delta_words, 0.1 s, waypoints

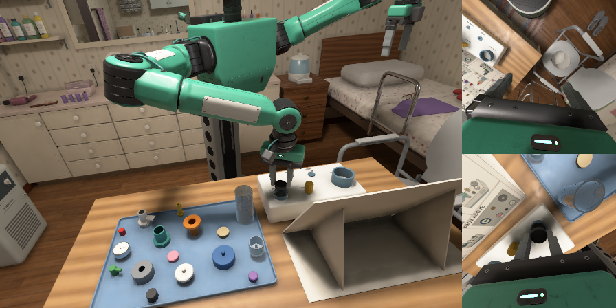R 111 452 548, 0 100 0, -93 0 37, 34. L 507 165 824, 0 100 0, 78 0 62, 110. Base. Camera 579, -4 53 85, 100 8 0

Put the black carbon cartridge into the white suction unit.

R down 5 tipaway 0 close 3 L right 1 tipaway 0 B500500500
